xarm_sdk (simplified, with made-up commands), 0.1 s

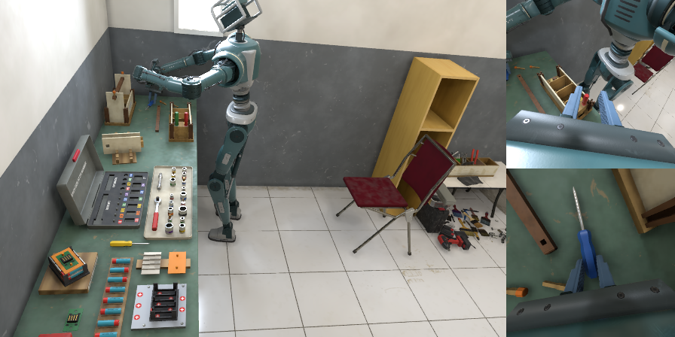R 609 -205 18, 10 25 -96, 99 0 11, 23. L 330 259 354, -47 -73 -50, -84 54 0, 31. Base. Camera -259 2077 1143, 5 -83 -56, -99 -13 11
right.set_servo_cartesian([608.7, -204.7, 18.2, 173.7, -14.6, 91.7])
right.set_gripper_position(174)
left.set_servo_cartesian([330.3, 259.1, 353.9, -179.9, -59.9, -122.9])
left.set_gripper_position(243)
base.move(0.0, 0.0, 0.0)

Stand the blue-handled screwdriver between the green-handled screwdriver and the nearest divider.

right.set_servo_cartesian([608.6, -204.9, 18.1, 173.7, -14.6, 91.6])
right.set_gripper_position(3)
